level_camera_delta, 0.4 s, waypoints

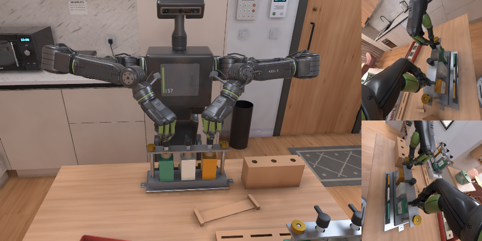R -49 458 742, 1 100 0, 85 -1 -53, 0, tips 14 39 124, 23 46 123, 6 46 124, -10 40 63, -21 39 57. L 102 456 756, -1 100 -1, 77 1 64, 0, tips 15 -41 124, 23 -48 125, 6 -48 124, -10 -40 63, -21 -39 56. Base. Camera 664, 0 47 88, 100 0 0

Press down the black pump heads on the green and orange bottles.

R498494499502500502500t503518493i499496498m499495497r500500496l500500496 L501511498502501500500t503483493i498506497m499506497r500500495l500499496 B500500500
